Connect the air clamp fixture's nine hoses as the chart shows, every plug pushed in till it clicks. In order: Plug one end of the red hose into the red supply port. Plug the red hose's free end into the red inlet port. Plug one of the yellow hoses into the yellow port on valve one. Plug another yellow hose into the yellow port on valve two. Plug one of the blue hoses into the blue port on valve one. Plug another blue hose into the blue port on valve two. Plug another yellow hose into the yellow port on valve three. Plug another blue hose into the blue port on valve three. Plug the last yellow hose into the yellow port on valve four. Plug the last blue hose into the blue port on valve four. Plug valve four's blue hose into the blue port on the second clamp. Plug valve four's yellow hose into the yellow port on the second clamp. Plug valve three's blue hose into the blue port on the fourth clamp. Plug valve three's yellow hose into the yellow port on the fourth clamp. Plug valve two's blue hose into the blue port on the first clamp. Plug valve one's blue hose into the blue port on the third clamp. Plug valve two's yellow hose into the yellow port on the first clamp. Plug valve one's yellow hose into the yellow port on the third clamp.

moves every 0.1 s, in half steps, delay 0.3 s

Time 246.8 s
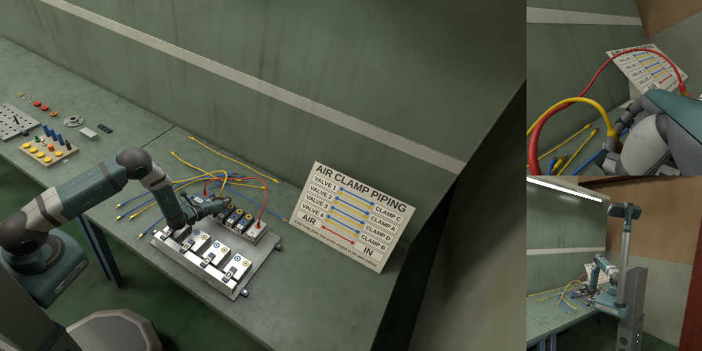C544 R481771488527539588595476481000t522536605i519557607m507545563e420675432

hold
hold
R500512500t498514492i503485491
R500506500t498506497i501494497
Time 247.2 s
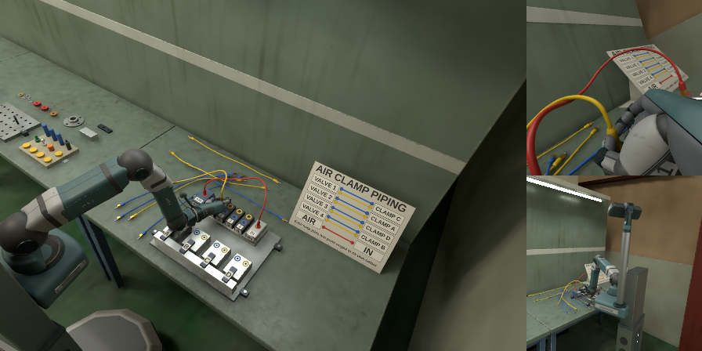C544 R481772488528539588595475481000t524537605i519557607m507545563e421677432

R500506500t500499500i500501500
Rt500497501i499503500
Rt500496501i499504500
Rt497493501i499508500m500499505
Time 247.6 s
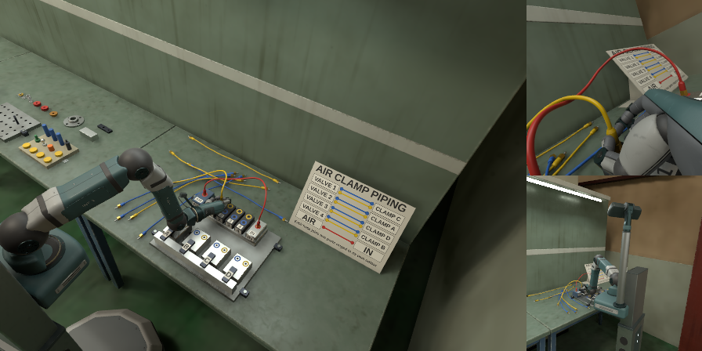C544 R481772488527539588595475481000t524536605i519557607m507545563e421676432

Rt496491502m500498507
Rt493492502m500498507
Rt496498500m500500506
Rt497502499m499500504
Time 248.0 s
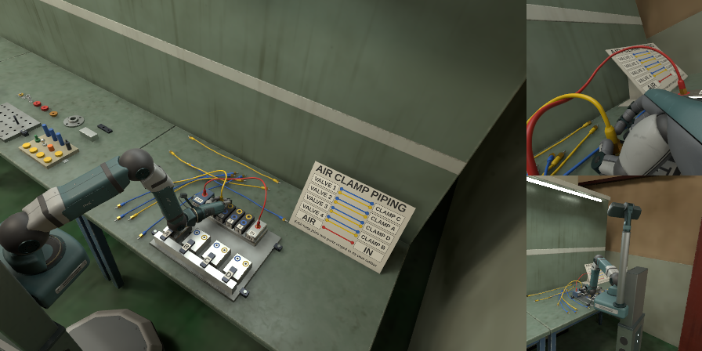C544 R481773488527539588595476481009t523530606i518564607m507544565e421677432

Ri500500501m499500503
hold
hold
R494480485
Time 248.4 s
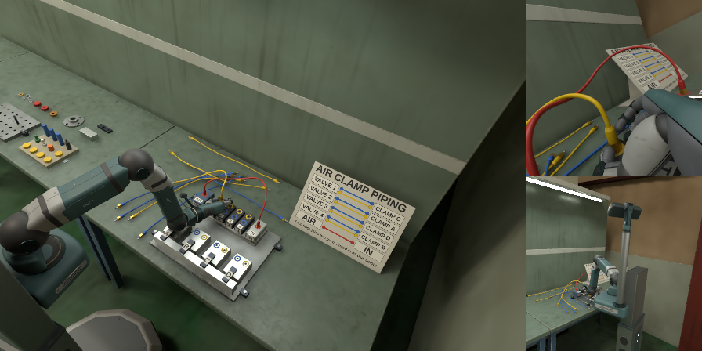C544 R481773488527539588595476481014t518526607i517567607m506543573e421677432

R491458475501502498500
R492432477503502499500
R493412487
R493400492500500500500
R490396494498500499500
